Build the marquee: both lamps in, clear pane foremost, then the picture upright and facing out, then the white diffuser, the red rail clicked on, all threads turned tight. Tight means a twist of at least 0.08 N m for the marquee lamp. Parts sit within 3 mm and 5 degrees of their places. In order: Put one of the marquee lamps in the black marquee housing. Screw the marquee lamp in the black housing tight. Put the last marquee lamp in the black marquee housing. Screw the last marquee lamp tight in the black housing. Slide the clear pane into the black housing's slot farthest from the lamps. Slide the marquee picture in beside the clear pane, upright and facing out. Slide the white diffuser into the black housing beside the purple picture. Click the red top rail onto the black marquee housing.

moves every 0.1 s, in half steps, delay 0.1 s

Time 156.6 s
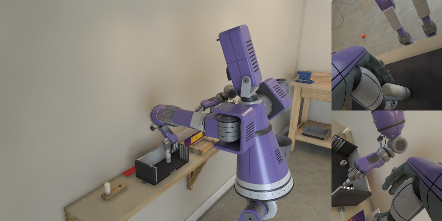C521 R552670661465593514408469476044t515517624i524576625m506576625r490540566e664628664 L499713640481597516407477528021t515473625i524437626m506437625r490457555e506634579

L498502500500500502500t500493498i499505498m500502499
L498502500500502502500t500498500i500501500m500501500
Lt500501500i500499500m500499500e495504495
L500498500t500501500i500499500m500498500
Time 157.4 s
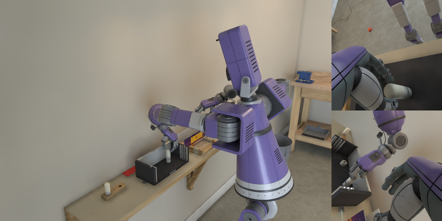C521 R552670661465593514408469476044t515517624i524576625m506576625r490540566e664628664 L499709640480597516402479504030t515477625i525431626m506432625r490457556e498630572

L500500500519406484500t500501500i499497500r500502508
L502500500521402482500r500502506
L502500500521404482500r500501504
L502500500521406484500r500500503
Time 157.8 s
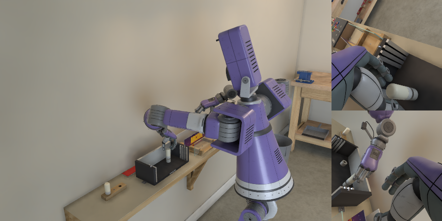C521 R552670661465593514408469476044t515517624i524576625m506576625r490540566e664628664 L499709640479597516423494437035t515478625i524428626m506429626r490460564e489623557

L502500500518428486500r500500502
L502500500512452489500
L502500500509462492500
L500498500507466495500e519468523
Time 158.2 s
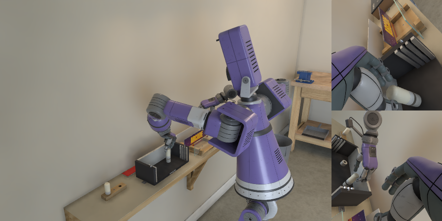C521 R552670661465593514408469476044t515517624i524576625m506576625r490540566e664628664 L499709640481597517457507410035t515478625i524428626m506429626r490460566e492611560

L498500500507466495500e511486512
L498502500509452492500e506494509
L500500502516428487500e498510502
L502500500519410484500e486542491
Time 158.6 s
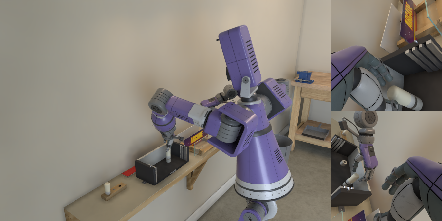C521 R552670661465593514408469476044t515517624i524576625m506576625r490540566e664628664 L499709641481597518494517402035t515478625i524428626m506429626r490460566e494610562

L500500498519402484500e477580478
L497504496517400484500e482604483
L495502497517402484500
L498502498519402484500
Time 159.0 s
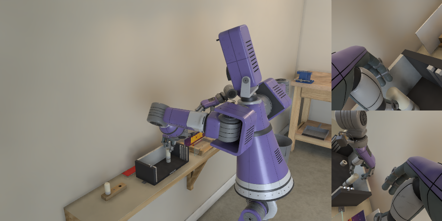C521 R552670661465593514408469476044t515517624i524576625m506576625r490540566e664628664 L499709640481597516564525427035t515478625i524428626m506429626r490460566e491628560

L501498504522404486500
L500500502521402484500e537574544
L498500502522404486500
L498502500520402486500e551552549
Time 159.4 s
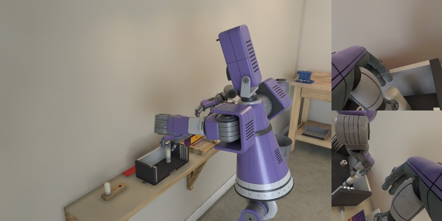C521 R552670661465593514408469476044t515517624i524576625m506576625r490540566e664628664 L499709640481597517598521492035t515478625i524428626m506429626r490460566e498642568

L500498502520404486500e553530551
L502508502518416486500
L500524502513442491500
L498526500505468495500
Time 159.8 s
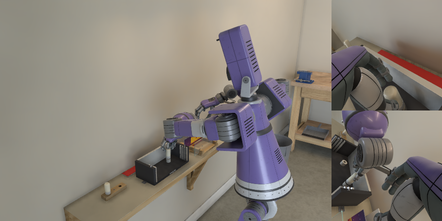C521 R552670661465593514408469476044t515517624i524576625m506576625r490540566e664628664 L499712640480597517585508551035t515478625i524428626m506429626r490460566e508650577

L498512500502488500500
L500502500
hold
hold
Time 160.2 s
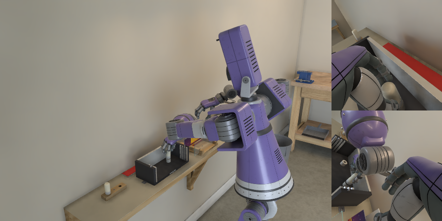C521 R552670661465593514408469476044t515517624i524576625m506576625r490540566e664628664 L499713640480597516582508556035t515478625i524428626m506429626r490460566e510651578

Lt500494500i500507500m500506500
hold
Lt500494500i500507500m500506500
Lt500494500i500507500m500506500
Lt500500499i500505500m500506500
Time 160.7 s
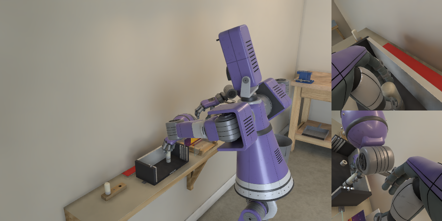C521 R552670661465593514408469476044t515517624i524576625m506576625r490540566e664628664 L499713640480597516583508556023t515473625i524435626m506435626r490460566e510651578

Lt500497499i500503499m500502499
Lt501492498i499504498m500502498r500500499
Lt501487497i499506498m500503498r500500497
Lt501485497i499507498m500505498
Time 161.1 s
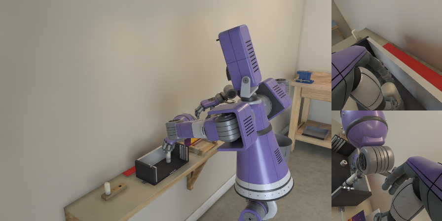C521 R552670661465593514408469476044t515517624i524576625m506576625r490540566e664628664 L499713640480597516583508556021t515473625i524437626m506437625r490460565e510651578

Lt501487497r500500497
L500500500498512500500r500500497
L500500500493534505500e479484488
L498500500488562511500r500500497
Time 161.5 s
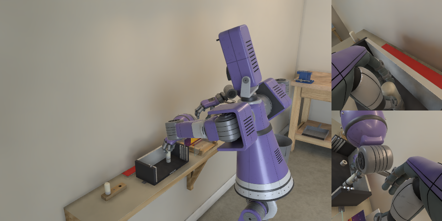C521 R552670661465593514408469476044t515517624i524576625m506576625r490540566e664628664 L499713640480597517588510546020t515472625i524437626m507437625r490460561e508650576

L498500500482584514500
L498500500481596516500r500499497e451458459
L498500500481600518500
L498500500479600518500e454446454
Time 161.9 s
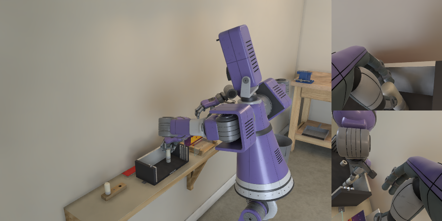C521 R552670661465593514408469476044t515517624i524576625m506576625r490540566e664628664 L499713640480597517595523478020t515472624i524436626m507436626r490459558e498641568

L498502500479602518500i498508497m499506497r500499499
L498502500481600516500e466444454
L498502500479600516500e469454449
L498502500479602518500r499499499e473474444
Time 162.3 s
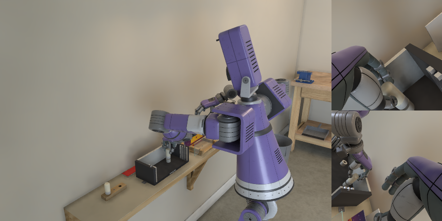C521 R552670661465593514408469476044t515517624i524576625m506576625r490540566e664628664 L499713640480597516548524416020t516471624i524436626m506436626r490458557e490630557

L498502500481602516500
L498500500481600516500
L498500502481600516500
L498500502481600516500
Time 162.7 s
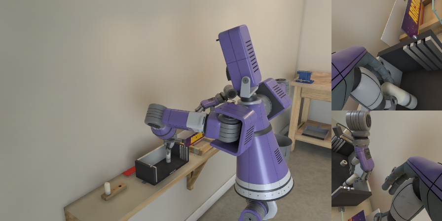C521 R552670661465593514408469476044t515517624i524576625m506576625r490540566e664628664 L499714640480597517473511404020t516472624i524437625m505436625r489457556e489619556

L500498502481600518500e537462562
L500498502479602518500e531500551
L500498502477600517500e520534541
L500500502477598519500t498487496i499506499m501504499e520556539
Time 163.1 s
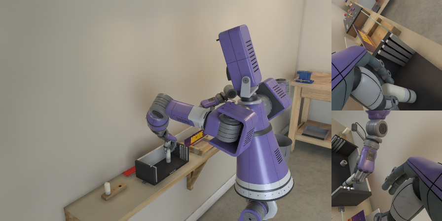C521 R552670661465593514408469476044t515517624i524576625m506576625r490540566e664628664 L499713640481597517414492450020t517473625i524437625m505438625r489457556e495618567

L500500502479600518500e529568545
L498500500481592516500e540566549
L498502500482578514500t497487496i499507498e544558548
L498502500488554511500
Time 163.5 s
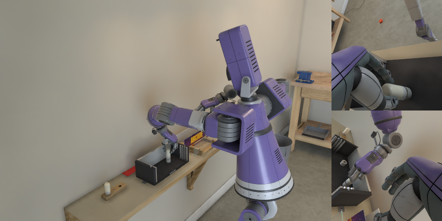C521 R552670661465593514408469476044t515517624i524576625m506576625r490540566e664628664 L499713640481597517404478518021t516473625i524437626m506437625r489457556e503632576

L500502502495522507500
hold
hold
L498500502500500500500
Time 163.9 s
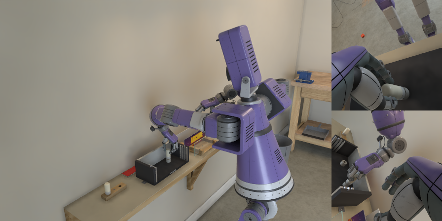C521 R552670661465593514408469476044t515517624i524576625m506576625r490540566e664628664 L499713640480597517407476528021t515473625i524437625m506436625r489457556e505633579

hold
hold
hold
L500500502500500502500t499493498i500503499m500503499
Lt501500500i500501500m500501500
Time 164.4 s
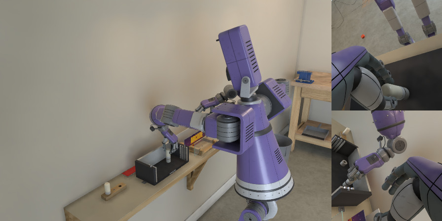C521 R552670661465593514408469476044t515517624i524576625m506576625r490540566e664628664 L499713640481597516407477528021t515473625i524437625m506436625r489457556e505633579

L498500502500502502500t500501500i500499500m500499500
L498498502500500502500t500501500i500498500m500498500
L500486502504486497500t500502500i500498500m500497500
L500474500507468495500t500503500i499498500m500497500
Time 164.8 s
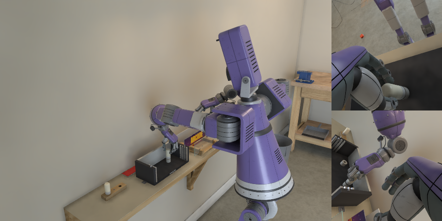C521 R552670661465593514408469476044t515517624i524576625m506576625r490540566e664628664 L499712640480597517406476525026t515475625i524434626m506434625r489457556e504632578

L498480500512440489500t500504500i499493500m500495500r500501504
L500494500517416484500i499493499r501502506
L500500498519406484500t500501500i500496500m500497500r501503507
L500498498521402484500r500501505
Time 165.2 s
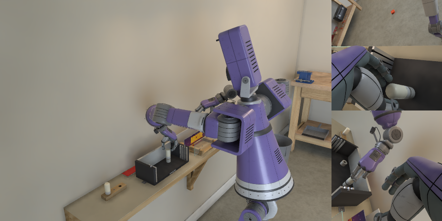C521 R552670661465593514408469476044t515517624i524576625m506576625r490540566e664628664 L499710640479596516406485468035t515478625i523428625m507429625r490459562e493625564

L502498500521404482500i500501500r500500504
L502500500521408482500
L502502500516430487500
L502500500511456492500
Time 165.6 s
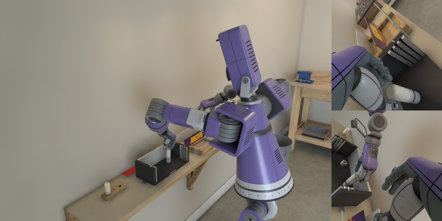C521 R552670661465593514408469476044t515517624i524576625m506576625r490540566e664628664 L499709640480597516444503417035t515478625i523429625m507429625r490459565e490615558

L500500500507466495500
L500500500507470495500
L500500500507470495500e511484512
L500500500505468495500e508492509
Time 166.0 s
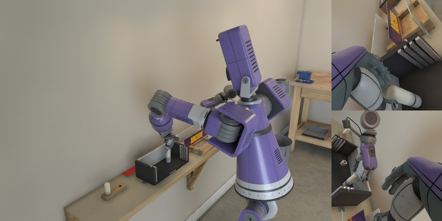C521 R552670661465593514408469476044t515517624i524576625m506576625r490540566e664628664 L499709640481597517466510406034t515478625i523429625m507429625r490459565e493610561

L498500502511448492500e503498505
L500500502518422486500e493522497
L502502498519408484500e480558484
L500500498517402484500e477592476
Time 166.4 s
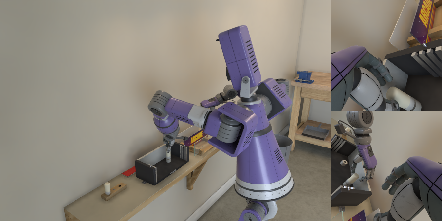C521 R552670661465593514408469476044t515517624i524576625m506576625r490540566e664628664 L499709641480596518519522404035t515478625i523429625m507429625r490459565e492615560

L497504496517404484500e487612486
L496502499519402484500
L496500501521400484500
L500500502521402484500e536556550
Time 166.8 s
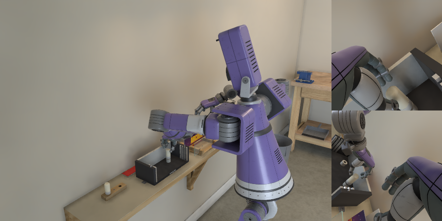C521 R552670661465593514408469476044t515517624i524576625m506576625r490540566e664628664 L499710640481597516579525445035t515478625i523429625m507429625r490459565e492635561

L500500502522402486500
L500498502520402486500
L500500502519402484500e551544549
L498500502520404486500
